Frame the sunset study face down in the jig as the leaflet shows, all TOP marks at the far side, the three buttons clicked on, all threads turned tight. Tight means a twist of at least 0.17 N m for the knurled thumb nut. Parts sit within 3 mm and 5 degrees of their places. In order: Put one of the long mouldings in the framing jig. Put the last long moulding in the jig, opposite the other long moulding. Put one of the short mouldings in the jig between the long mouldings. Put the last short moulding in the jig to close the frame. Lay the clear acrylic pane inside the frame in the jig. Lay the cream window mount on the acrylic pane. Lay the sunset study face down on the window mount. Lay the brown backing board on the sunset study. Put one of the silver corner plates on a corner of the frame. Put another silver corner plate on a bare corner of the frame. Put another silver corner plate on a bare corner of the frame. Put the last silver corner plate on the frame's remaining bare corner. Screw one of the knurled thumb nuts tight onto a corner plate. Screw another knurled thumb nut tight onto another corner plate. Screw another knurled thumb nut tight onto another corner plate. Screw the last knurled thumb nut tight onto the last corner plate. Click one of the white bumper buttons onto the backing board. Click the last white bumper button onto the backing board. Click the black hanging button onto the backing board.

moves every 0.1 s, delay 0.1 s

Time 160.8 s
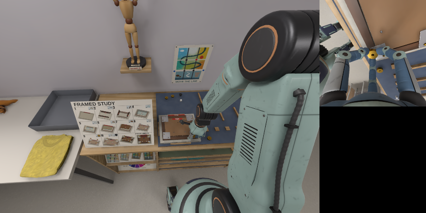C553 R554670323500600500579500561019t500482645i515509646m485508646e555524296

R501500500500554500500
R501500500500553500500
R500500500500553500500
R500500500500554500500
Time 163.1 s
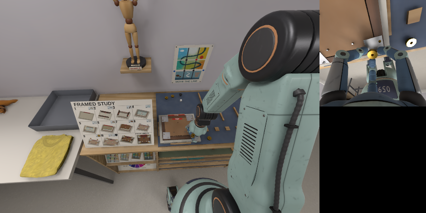C553 R554670323500600500582500443028t500478646i519511646m481511646e554524296

R500500500500445500500
R500500500500445501500
R500500500500445501500
R500500500500446500500
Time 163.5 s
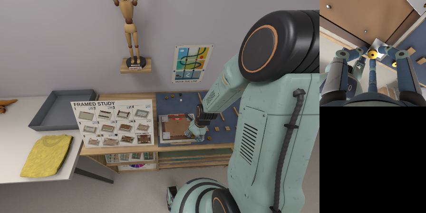C553 R554670323500600500597500524031t500477647i520512646m480512646e555524296

R500500500500445500500
R500500500500445500500
R500500500500446500500
R500500500500445500500
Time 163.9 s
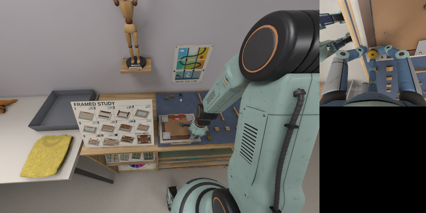C553 R554670323500600500539500592031t500477647i521512646m480512646e555524296

R500500500500445500500
R500500500500445500500
R500500500500445500500
R500500500500446500500
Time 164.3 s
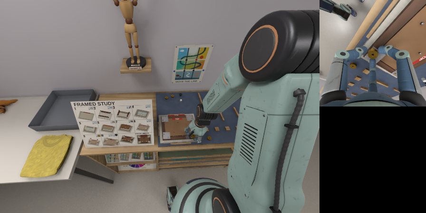C553 R554670323500600500467500594031t500477647i521512646m480512646e555524296

R500500500500445500500
R500500500500445500500
R500500500500445500500
R500500500500445500500
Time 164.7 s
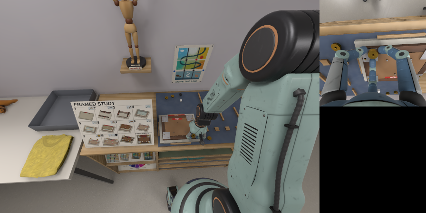C553 R554670323500600500408500540031t500477647i521512646m480512646e555524296

R500500500500446500500
R500500500500445500500
R500500500500445500500
R500500500500449500500t500505500i496498500m504498500
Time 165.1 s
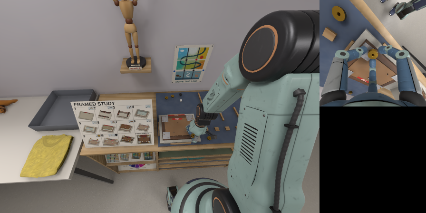C553 R554670323500600500409500459031t500477647i521512646m480512646e555524296

R500500500500468500500i492496500
R500500500500489500500t500505500i496498500m504498500
Rt500505500i496498500m504498500
Rt500501500i501500500m502499500
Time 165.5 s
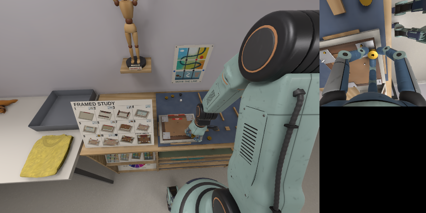C553 R554670323500600500439500420022t500482647i516510647m483510647e554524296

Rt500505498i493496497m506497497
Rt500508496i488493494m511494494
Rt500509495i487493493m512493493
Ri488493494m511494494
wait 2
R500499500500523500500
R500499500500546500500
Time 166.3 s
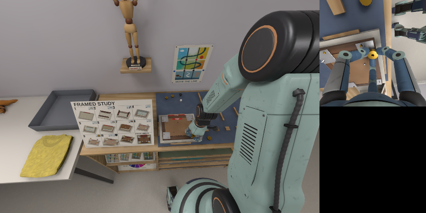C553 R554670323500600500436500423019t500483646i515509646m484509646e555524296

R500500500500554500500t500509496m511493494
R500500500500555500500t500510496i486493493m512492494
R500499500500555500500t500512495i484492492m514491493
R500499500500555499500t500512494i483492491m514490492
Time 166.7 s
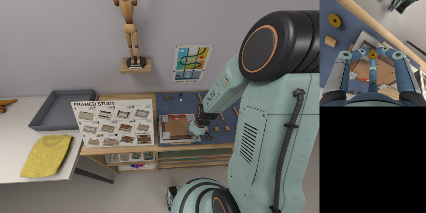C553 R554670323500600500400500494019t500483646i515508646m485509646e555524296

R500500500500555499500
R500500500500555500500
R500500500500555500500
R500500500500555500500
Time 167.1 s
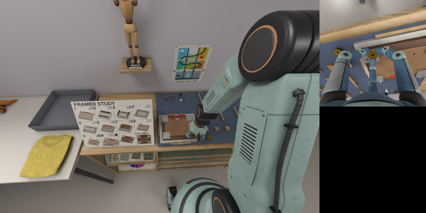C553 R554670323500600500429500570019t500483646i515509646m484509646e554524296

R500499500500554500500
R501499500500555500500
R501500500500555500500
R500500500500554500500
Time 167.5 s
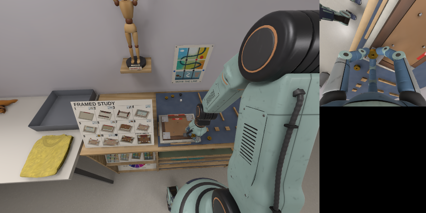C553 R554670323500600500514500599019t500483646i515509646m485509646e555524296

R500500500500555500500
R501500500500555500500
R501500500500555500500
R500500499500555500500
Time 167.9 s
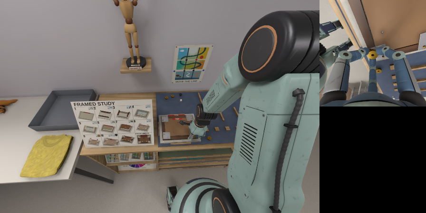C553 R554670324500600500576500565019t500483646i515508646m485509646e555524296

R500500499500555500500
R500499500500555500500
R500500500500555499500
R500500500500554499500
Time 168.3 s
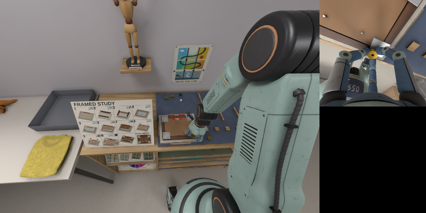C553 R554670323500600500599500487019t500483646i515508646m485509646e555524296

R500499500500555500500
R500499500500555500500
R500500500500555500500
R500500500500551500500t500509496i488494494m511493494
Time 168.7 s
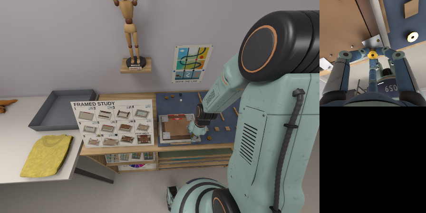C553 R554670324500600500549500413019t500483646i515508646m485509646e554524296

R500499500500532500500t500503499i496498498m504498498
R500499500500511500500t500499500i501500500m499500500
R500500500500502500500t500497500i503502500m497501500
Rt500496500i503502500m496502500
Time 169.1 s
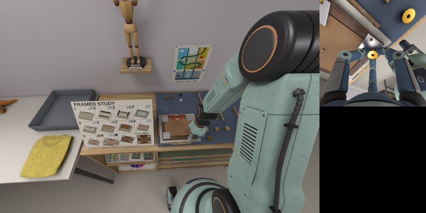C553 R554670323500600500522500403022t500481646i516509646m483510646e555524296

hold
Ri503502500
Rt500498500
hold
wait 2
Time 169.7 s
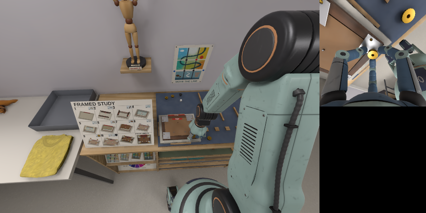C553 R554670324500600500522500402031t500477646i520511646m480511646e555524296

R500500500500477500500
R500500500500454500500
R500500500500446500500
R500500500500445500500
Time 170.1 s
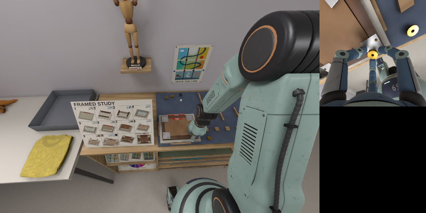C553 R554670324500600500562500422031t500476646i520512646m480511646e555524296

R500500500500445500500
R500500500500445500500
R500500500500445501500
R500500500500445501500
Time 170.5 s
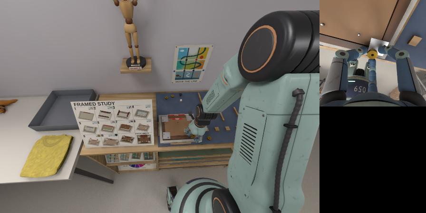C553 R554670324500600500600500494031t500476646i520512646m480511646e554524296

R500500500500446500500
R500500500500445500500
R500500500500445500500
R500500500500445500500
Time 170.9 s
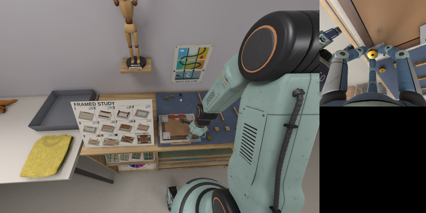C553 R554670323500600500572500570031t500476646i520512646m480511646e555524296

R500500500500445500500
R500499500500445500500
R500499500500445500500
R500500500499445500500
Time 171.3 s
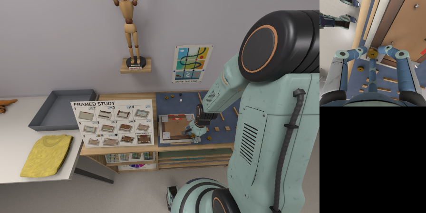C553 R554670324500600500497500600031t500476646i520512646m480511646e554524296

R500501500499445500500
R500500500500446501500
R500500500500446501500
R500500500500445500500
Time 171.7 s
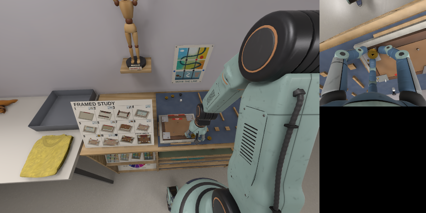C553 R554670323500600500424500565031t500476646i520512646m480511646e555524296

R500500500500445500500
R500500500500445500500
R500500500500445500500
R500500500500445500500
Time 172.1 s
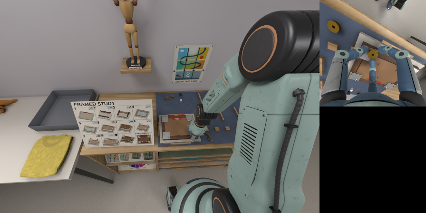C553 R554670323500600500401500487031t500476646i520512646m480511646e554524296

R500500500500445500500
R500500500500448501500t500505500i496498500m504498500
R500500500500468501500
R500500500501489500500t500505500
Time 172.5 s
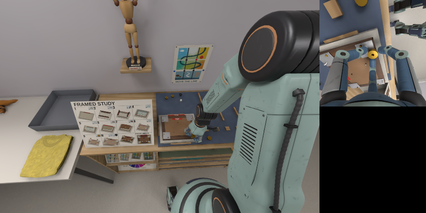C553 R554670323500600500438499422027t500479646i519511646m481511646e555524296

Rt500505500i496498500m504498500
Rt500501500i496498500m500500501
Rt500502499i498499499m502499499
Rt500507496i492495495m509495495
Rt500510495i489493493m512493493
R500500500i489494494
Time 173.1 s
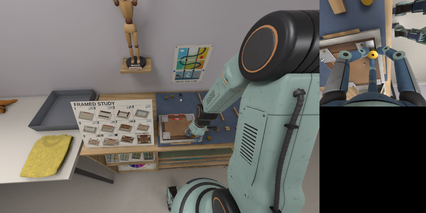C553 R554670323500600500441500420021t500482646i516509646m484509647e554524296

hold
Ri490494495
Rt500509496m512494494
Ri489493494m512493494
R500499500500503500500t500510496
R500499500500521500500m513493494
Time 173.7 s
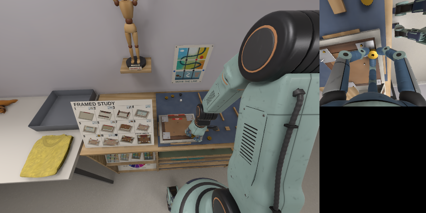C553 R554670323500600500440500420019t500483646i515509646m484509646e554524296

R500500500499541500500i488493494
R500500500499549500500t500511495i486493493m513491493
R500500500500551500500t500512494i485493492m514490492
R500499500500551500500i484493492
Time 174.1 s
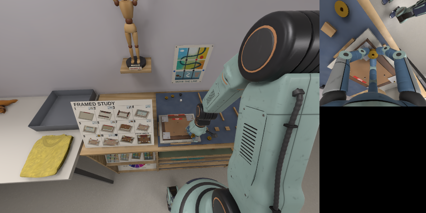C553 R554670323500600500405500468019t500483646i516508646m485510646e555524296

R500499500500551500500
R500500500500551499500
R500500500500551499500
R500500500500552500500
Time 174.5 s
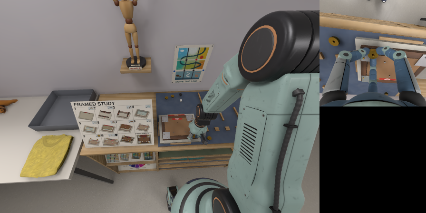C553 R554670324500600500409500542019t500483646i516508646m485509646e554524296

R500499500500552500500
R500499500500551500500m513489492
R500500500500551500500
R500500500500551500500
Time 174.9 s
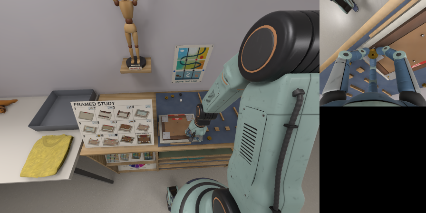C553 R554670323500600500475500597019t500483646i516508646m485509646e554524296

R500500500500551500500
R500500500500551500500
R500499500500551500500
R500499500500551500500
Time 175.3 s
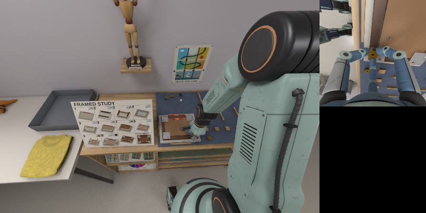C553 R554670323500600500550500587019t500483646i516508646m485509646e555524296

R500500500500551500500
R500500500500551500500
R500500500500551499500
R500500500500551499500
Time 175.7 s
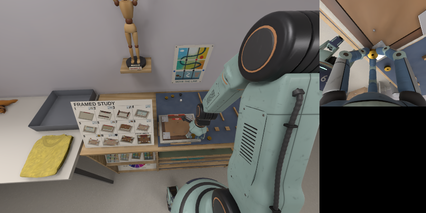C553 R554670323500600500596500527019t500483646i516508646m485509646e554525296

R500499500500551500500
R501499500500551500500
R500500500500551500500
R500500500500551499500
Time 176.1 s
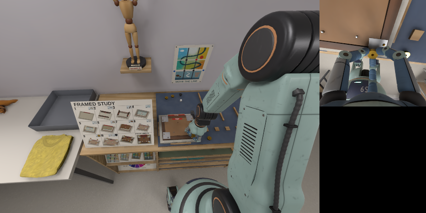C553 R554670323500600500592500460019t500483646i515508646m485508646e555524296

R500500500500551499500
R500499500500551500500
R500499500500547500500t500509496i488495494m510492494
R500500500500529500500t500503498i496498498m504497498
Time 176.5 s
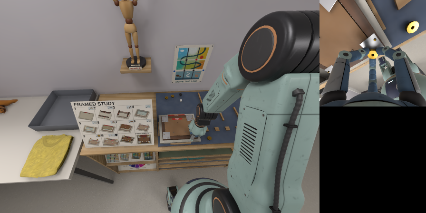C553 R554670323500600500538500408019t500483646i515508646m485508646e555524296

R500500500500510500500t500499500i501500500m499501500
Rt500497500i503501500m497501500
Rt500496500i503502500m497502500
hold
